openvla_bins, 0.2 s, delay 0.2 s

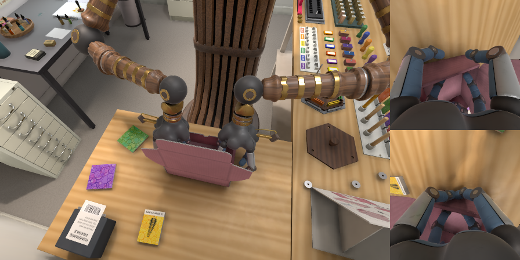R -93 93 767, -11 74 66, 84 -29 46, 9, tips 0 -10 175, 9 0 173, -5 19 169, -14 8 172. L 133 128 711, -7 86 51, 52 47 -71, 75, tips 0 47 179, 47 0 179, -2 -48 180, -47 0 179. Base. Camera 728, -5 -53 -85

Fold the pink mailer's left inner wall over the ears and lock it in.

128 128 128 128 128 128 0 128 128 128 128 128 128 128 128 128 128 127 128 128 128 129 128 128 128 96 128 127 128 126 128 128 128 128 128 130 128 128 128 128 128
